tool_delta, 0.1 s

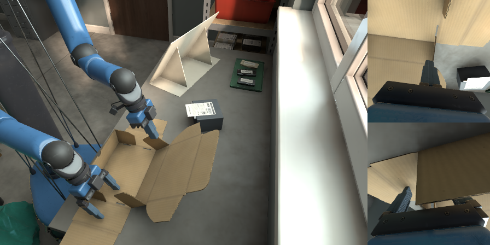R -241 718 368, 42 90 -13, 30 0 95, 91. L -103 628 568, 34 93 -13, 33 1 95, 0. Base. Camera 738, 0 71 71, 100 0 0

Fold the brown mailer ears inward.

R507499510500500501501 L536496511 B500500500
